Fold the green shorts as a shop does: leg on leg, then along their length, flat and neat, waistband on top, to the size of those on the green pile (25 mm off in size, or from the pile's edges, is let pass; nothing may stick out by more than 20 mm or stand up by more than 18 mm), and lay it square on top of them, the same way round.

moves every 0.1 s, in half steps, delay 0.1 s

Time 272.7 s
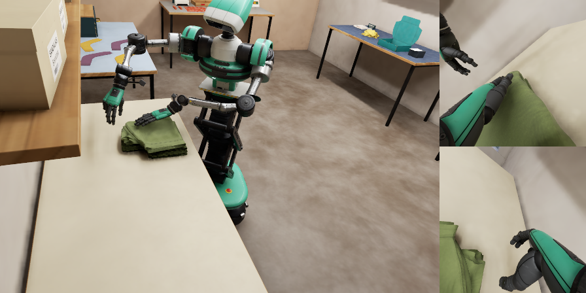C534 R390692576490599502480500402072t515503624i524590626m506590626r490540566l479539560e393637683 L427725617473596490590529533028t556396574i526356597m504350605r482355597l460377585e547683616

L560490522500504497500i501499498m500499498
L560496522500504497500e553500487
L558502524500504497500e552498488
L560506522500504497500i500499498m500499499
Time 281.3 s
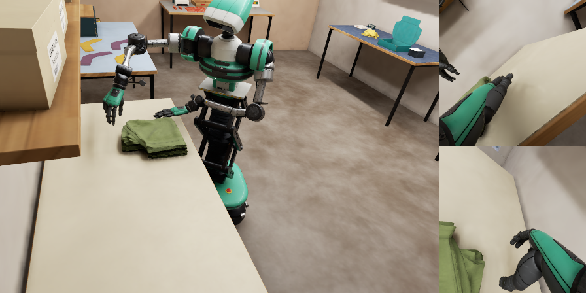C534 R390692576490599502480500402072t515503624i524590626m506590626r490540566l479539560e393637683 L443739657464593491590537522030t556396574i527357597m504346602r482356597l460377585e562699632

L504500495
L504500495
L504498495
L504498495
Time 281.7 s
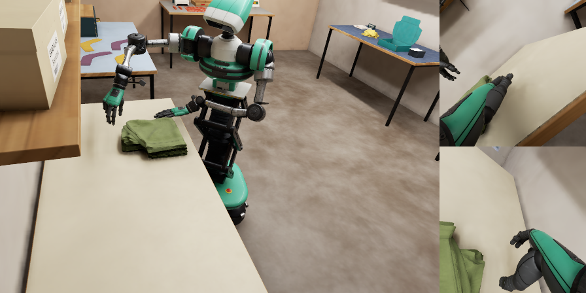C534 R390692576490599502480500402072t515503624i524590626m506590626r490540566l479539560e393637683 L444739656464593491590537522030t556396574i527357597m504346602r482356597l460377585e563698631

L504500495
L505500496
L503500498
hold
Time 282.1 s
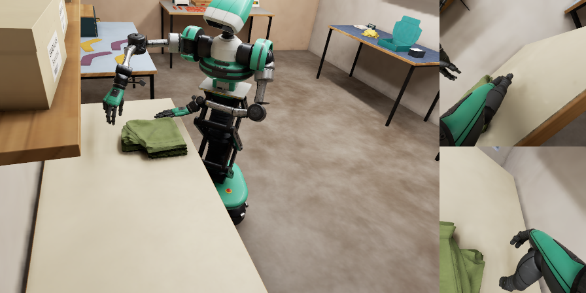C534 R390692576490599502480500402072t515503624i524590626m506590626r490540566l479539560e393637683 L445739655464593491590537522030t556396574i527357597m504346602r482356597l460377585e564698630

hold
L498498501
L498494504l500500499
L498492507
L498492507e492496496
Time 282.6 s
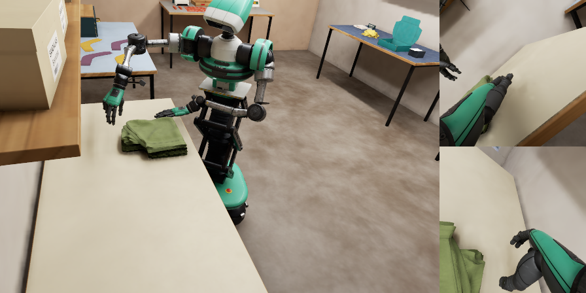C534 R390692576490599502480500402072t515503624i524590626m506590626r490540566l479539560e393637683 L445738655464593491590537522030t556396574i527357597m504346602r482356597l460377585e564698630

L499492506l500499500
L498488504l500500501
L500486503500500497500
L500484503
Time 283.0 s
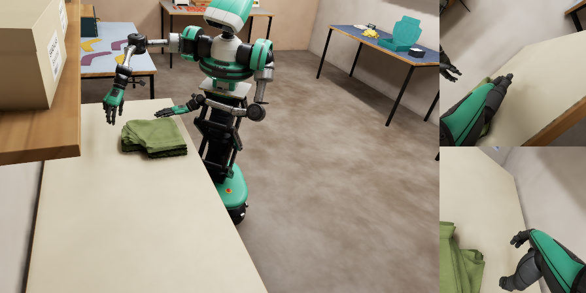C534 R390692576490599502480500402072t515503624i524590626m506590626r490540566l479539560e393637683 L444737656464593491590537522030t556396574i527357597m504346602r482356597l460376584e562698630

L498482501
L500480500500500497500
L504474495
L507470490500498497500
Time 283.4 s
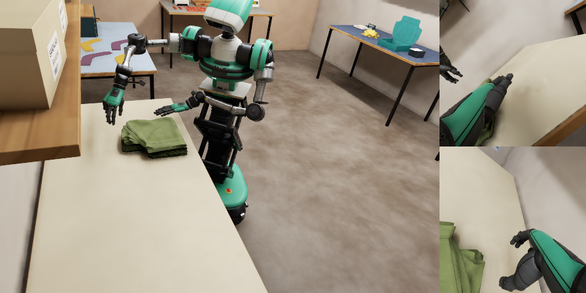C534 R390692576490599502480500402072t515503624i524590626m506590626r490540566l479539560e393637683 L445732656466594492591535522030t556396574i527357597m504346602r482356597l460377586e561697629

L509468486500498497500
L513468480502498496500
L518474474502498496500
L520480467500498497500e518482474
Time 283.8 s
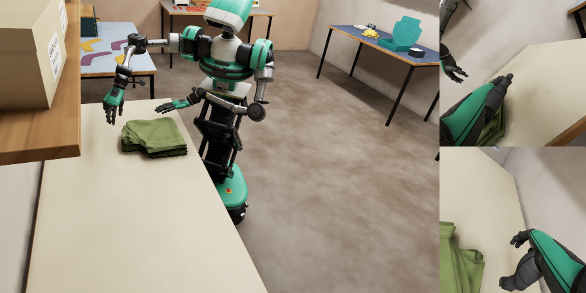C534 R390692576490599502480500402072t515503624i524590626m506590626r490540566l479539560e393637683 L447726653468594492591533523030t556396574i527357597m504346602r482356597l460377586e562695626

L526484452500496497500e527478469
L536486438502496496500e541474468
L543488424502496496500e553470467
L547488416500494497500e559464468
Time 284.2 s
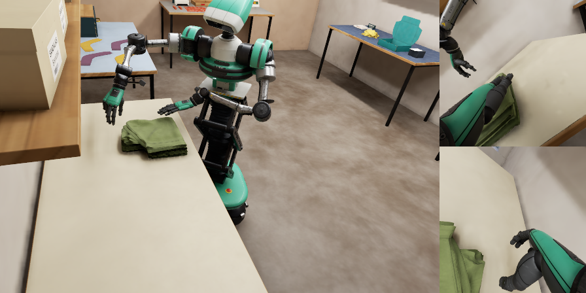C534 R390692576490599502480500402072t515503624i524590626m506590626r490540566l479539560e393637683 L452723643470595492592531525030t556396574i527357597m504346602r482356597l460377586e568690620

L549492415500494497500
L547492416502494496500
L542496423502494496500
L537498429500494497500
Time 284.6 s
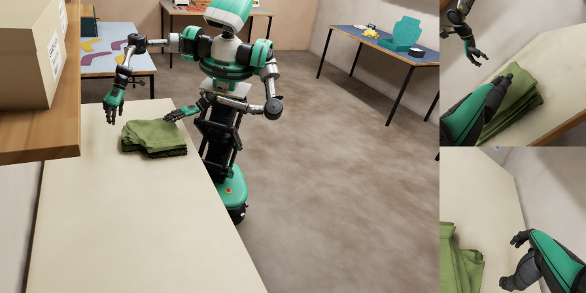C534 R390692576490599502480500402072t515503624i524590626m506590626r490540566l479539560e393637683 L464721623473596491591528530030t556396574i527357597m504346602r482356597l460377586e581683614

L535504431500494497500
L533506432500494497500
L533508435500494497500
L530508440500496497500e523472490
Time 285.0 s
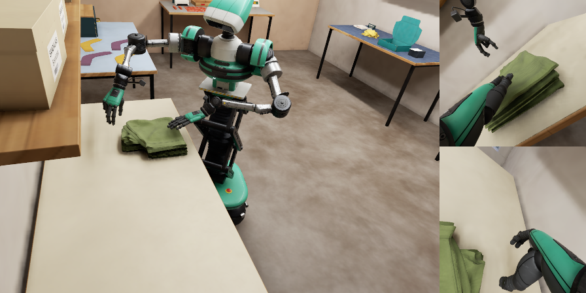C534 R390692576490599502480500402072t515503624i524590626m506590626r490540566l479539560e393637683 L471722608476597491590526534030t556396574i527357597m504346602r482356597l460377586e589677612

L524510449500496497500
L520510460500496497500
L515512473
L509512483
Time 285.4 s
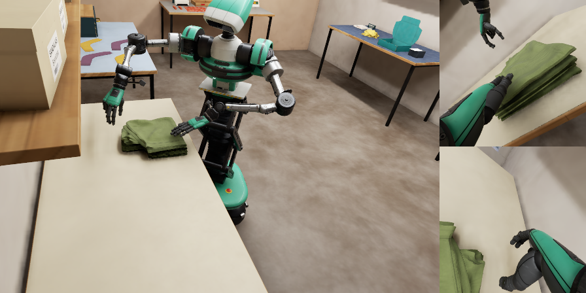C534 R390692576490599502480500402072t515503624i524590626m506590626r490540566l479539560e393637683 L476724598478597491590524537030t556396574i527357597m504346602r482356597l460377586e594672610

L506514491
L505516494
L505516496
L503516498
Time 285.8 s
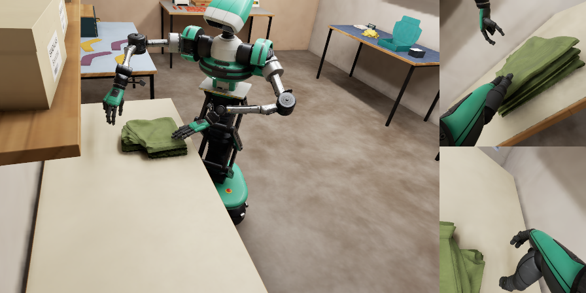C534 R390692576490599502480500402072t515503624i524590626m506590626r490540566l479539560e393637683 L477727596478597491590524537030t556396574i527357597m504346602r482356597l460377586e594672611

L503516498
L502516499
L502516499
L502516499
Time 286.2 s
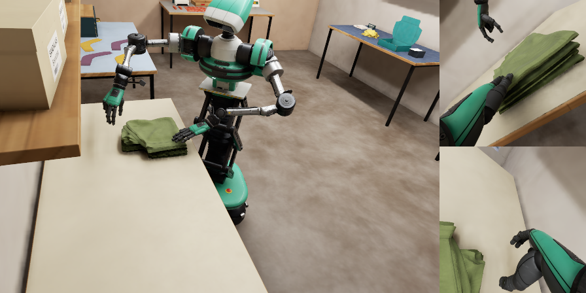C534 R390692576490599502480500402072t515503624i524590626m506590626r490540566l479539560e393637683 L478731595478597491590524537030t556396574i527357597m504346602r482356597l460377586e594673611

L502516499
L502514499
L502516499
L500516500m500502501
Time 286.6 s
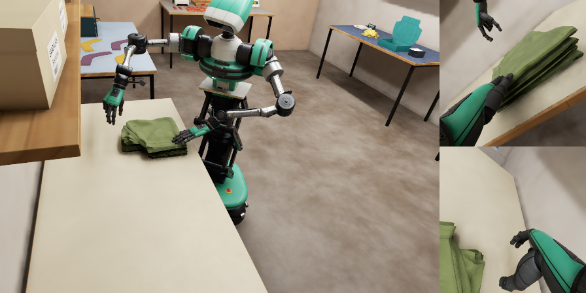C534 R390692576490599502480500402072t515503624i524590626m506590626r490540566l479539560e393637683 L478734595477597490590525536031t556396574i527356597m505345600r483355596l460377586e594675612

L500514500m500503502r500501502
Lm500504503
Lm500504502r500502503
hold
